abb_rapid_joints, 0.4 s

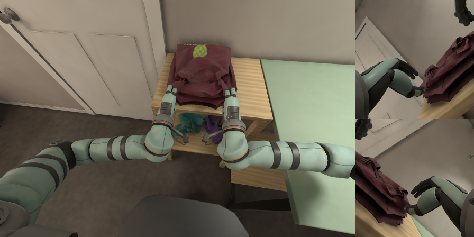R joints 60 46 -79 124 -3 -113 133, 526 -94 80, 83 1 -56, 56 0 83, 32, tips 13 17 105, 18 62 105, 3 62 106. L joints 42 39 -61 125 -18 -97 111, 516 92 79, 83 0 -56, -56 0 -83, 31, tips 13 -18 104, 18 -61 105, 4 -61 105. Torso joints 175. Base. Camera 181 13 477, 52 11 -85, 15 -99 -3
T_ROB_R: MoveAbsJ [60.2,45.8,-79.1,124.3,-2.7,-112.6,132.8], vmax, fine, tool0;
T_ROB_R: g_MoveTo 31.9;
T_ROB_R: Set_thumb [13.0,17.2,104.5];
T_ROB_R: Set_index [17.8,61.6,105.2];
T_ROB_R: Set_middle [3.5,61.8,105.6];
T_ROB_L: MoveAbsJ [42.0,38.6,-61.1,125.0,-18.1,-97.5,111.0], vmax, fine, tool0;
T_ROB_L: g_MoveTo 30.8;
T_ROB_L: Set_thumb [12.8,-17.8,104.1];
T_ROB_L: Set_index [17.5,-61.1,105.1];
T_ROB_L: Set_middle [3.6,-61.2,105.0];
Set_torso [175.5];
Set_base [0.0,0.0,0.0];

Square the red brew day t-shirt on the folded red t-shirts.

T_ROB_R: MoveAbsJ [60.5,46.0,-79.7,122.6,-4.1,-111.1,133.5], vmax, fine, tool0;
T_ROB_R: g_MoveTo 31.7;
T_ROB_R: Set_thumb [13.1,17.4,104.5];
T_ROB_R: Set_index [17.8,61.1,105.3];
T_ROB_R: Set_middle [3.4,61.7,105.6];
T_ROB_L: MoveAbsJ [41.8,39.6,-61.4,123.3,-19.7,-95.6,112.6], vmax, fine, tool0;
T_ROB_L: g_MoveTo 31.3;
T_ROB_L: Set_thumb [12.9,-17.4,104.1];
T_ROB_L: Set_index [17.5,-61.3,105.1];
T_ROB_L: Set_middle [3.6,-60.6,105.0];
